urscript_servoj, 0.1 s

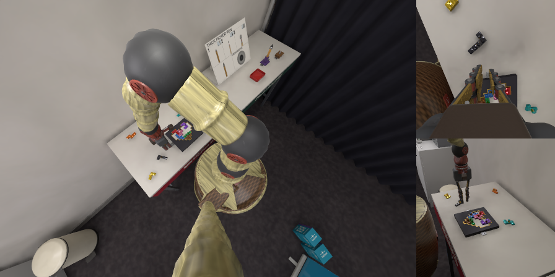R joints -23 3 40 115 -2 23 -60, 394 150 72, 0 -2 -100, 100 -8 0, 17. Torso joints 246. Camera 17 154 892, 27 -25 -93, -69 -73 0
servoj([-0.4006, 0.0529, 0.6939, 2.0023, -0.0410, 0.3931, -1.0505])
rq_move(222)
set_torso([0.246])

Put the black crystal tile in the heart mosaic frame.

servoj([-0.5082, 0.0882, 0.6861, 1.9590, -0.0115, 0.4066, -0.9004])
